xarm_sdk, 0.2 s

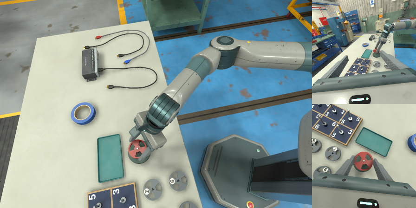R 668 257 80, 27 38 -88, 81 -58 0, 74. L 410 551 303, 84 -47 -28, -50 -87 -3, 128. Camera 530 339 710, 21 -41 -89, -91 -41 -3
right.set_servo_cartesian([668.4, 257.0, 80.0, 180.0, -28.0, 54.6])
right.set_gripper_position(488)
left.set_servo_cartesian([410.4, 551.4, 303.3, -173.4, -73.5, -36.2])
left.set_gripper_position(850)

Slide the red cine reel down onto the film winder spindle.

right.set_servo_cartesian([668.5, 257.0, 62.7, 179.9, -28.0, 54.6])
right.set_gripper_position(385)
left.set_servo_cartesian([410.3, 551.4, 303.4, -173.2, -73.5, -36.4])
